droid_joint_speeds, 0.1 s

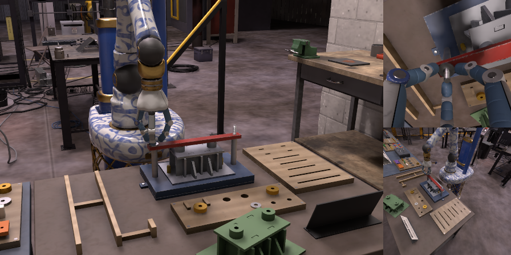R joints -8 5 -9 127 1 48 -42, 393 -3 971, 0 0 -100, 76 65 0, 28, tips 0 -23 146, 19 11 146, -19 10 146. Torso joints 520. Base. Camera 1465 -283 1388, -89 33 -33, 35 94 0

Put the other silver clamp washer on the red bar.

[-0.01, -0.13, 0.01, -0.11, -0.03, 0.24, 0.04, 0.73, 0.000, 0.000, 0.000, 0.000, 0.000, 0.000, 0.000, 0.000, 0.000, 0.000, 0.000, 0.000, 0.00]
